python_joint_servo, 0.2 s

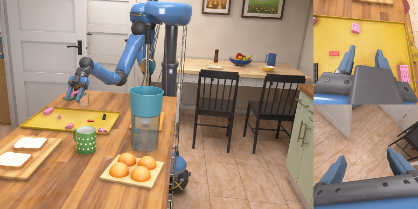R joints 55 -9 143 0 -87 152, 311 -540 101, 43 -60 -67, -54 -77 34, 94. L joints 65 30 91 -13 -77 15, 318 834 108, 10 72 -68, 99 -13 0, 48. Torso joints 664. Base. Camera -237 2289 599, 8 -95 -32, -99 -10 5
right.servo_j([0.954, -0.151, 2.502, 0.003, -1.522, 2.659])
right.gripper.move(0.094)
left.servo_j([1.130, 0.532, 1.594, -0.226, -1.335, 0.270])
left.gripper.move(0.048)
torso.move(0.664)
base.move(0.000, 0.000, 0.000)

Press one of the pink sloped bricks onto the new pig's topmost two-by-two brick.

left.servo_j([1.184, 0.624, 1.372, -0.202, -1.204, 0.265])
